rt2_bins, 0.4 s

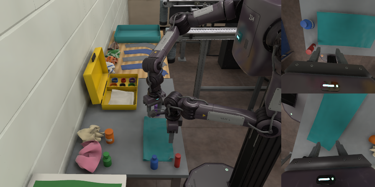R 474 -66 116, 0 0 -100, 84 55 0, 52. L 400 101 117, 0 0 -100, -1 -100 0, 52. Base. Camera 506 848 905, 3 -81 -59, -100 -3 -2

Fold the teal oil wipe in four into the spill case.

0 125 136 130 129 127 150 125 116 114 130 128 128 75 125 128 128 128
